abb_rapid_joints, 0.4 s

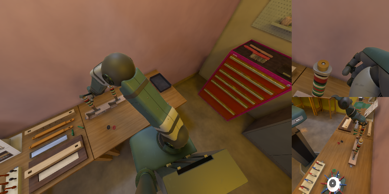R joints -38 39 105 -9 39, 539 414 316, -6 43 -90, 99 14 0, 28, tips 16 17 106, 16 77 107, 6 43 73. Torso joints 780. Base. Camera 5 150 978, 50 -18 -84, -33 -94 0
MoveAbsJ [-37.9,39.2,105.1,-8.6,38.8], vmax, fine, tool0;
g_MoveTo 27.7;
Set_thumb [15.5,17.2,106.5];
Set_index [16.2,76.6,107.5];
Set_middle [6.0,43.2,73.2];
Set_torso [780.0];
Set_base [0.0,0.0,0.0];

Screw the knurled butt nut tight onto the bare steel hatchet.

MoveAbsJ [-34.7,30.3,122.6,-15.4,35.1], vmax, fine, tool0;
g_MoveTo 27.9;
Set_thumb [16.3,17.0,106.6];
Set_index [16.2,76.5,107.4];
Set_middle [5.7,43.3,73.3];
Set_base [0.1,0.0,0.0];
